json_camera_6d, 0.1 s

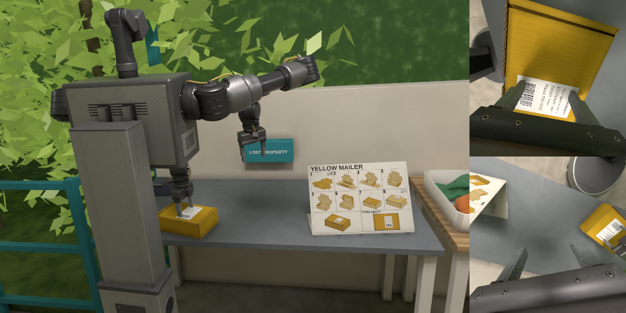R 80 1 1524, 10 89 45, -92 26 -29, 80. L -228 246 1666, 9 93 35, 45 -35 82, 83. Base. Camera 1624, -8 -94 -33
{"right": {"position": [0.080, 0.001, 1.524], "rotation": [0.376, 0.387, -0.842, -0.921, 0.255, -0.294], "gripper": 0.080}, "left": {"position": [-0.228, 0.246, 1.666], "rotation": [-0.890, -0.082, 0.448, 0.447, -0.351, 0.823], "gripper": 0.083}, "base": [0.000, 0.000, 0.000]}

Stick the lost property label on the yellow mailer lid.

{"right": {"position": [0.080, 0.000, 1.525], "rotation": [0.376, 0.386, -0.842, -0.921, 0.255, -0.295], "gripper": 0.080}, "left": {"position": [-0.224, 0.240, 1.662], "rotation": [-0.890, -0.079, 0.448, 0.445, -0.355, 0.822], "gripper": 0.083}, "base": [0.000, 0.000, 0.000]}
